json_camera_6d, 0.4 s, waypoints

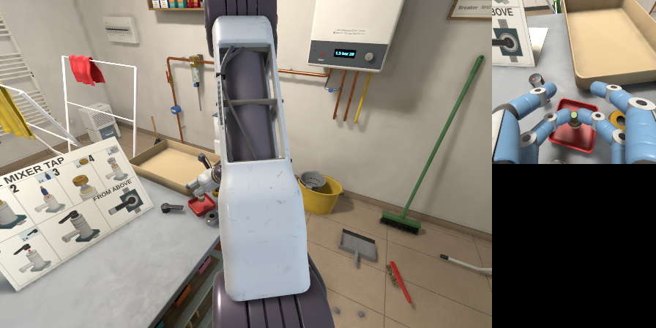R -181 80 831, -62 29 73, 58 -46 67, 42, tips 19 -29 147, 18 29 146, -18 10 142, -18 -10 142. Camera 643, 0 -82 -57
{"arm": {"position": [-0.181, 0.080, 0.831], "rotation": [-0.532, -0.838, -0.120, 0.576, -0.463, 0.674], "gripper": 0.042, "thumb": [0.019, -0.029, 0.147], "index": [0.018, 0.029, 0.146], "middle": [-0.018, 0.010, 0.142], "ring": [-0.018, -0.010, 0.142]}}

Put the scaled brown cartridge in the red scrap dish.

{"arm": {"position": [-0.181, 0.100, 0.844], "rotation": [-0.532, -0.838, -0.120, 0.576, -0.462, 0.674], "gripper": 0.042, "thumb": [0.019, -0.030, 0.147], "index": [0.018, 0.029, 0.146], "middle": [-0.018, -0.005, 0.133], "ring": [-0.018, 0.005, 0.134]}}
